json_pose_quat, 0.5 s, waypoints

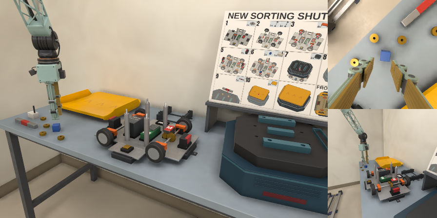R 730 432 100, -1 -2 -100, 78 63 -2, 48. Base. Camera 52 -495 510, 84 42 -34, 46 -89 3
{"arm": {"position": [0.730, 0.432, 0.100], "rotation": [0.001, 0.429, 0.903, -0.010], "gripper": 0.048}, "base": [0.000, 0.000, 0.000]}

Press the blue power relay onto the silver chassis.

{"arm": {"position": [0.727, 0.447, 0.076], "rotation": [-0.001, 0.426, 0.905, 0.001]}}
